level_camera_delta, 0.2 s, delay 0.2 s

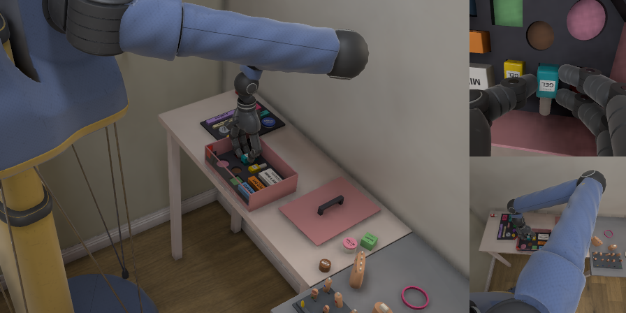R 96 1275 1491, 6 99 -9, -55 11 83, 20, tips 0 -22 177, 15 21 178, -15 20 178. Camera 1325, 3 65 76, 100 -4 0

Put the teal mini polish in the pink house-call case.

R499506499500499500485t500510497i500493497m500493498
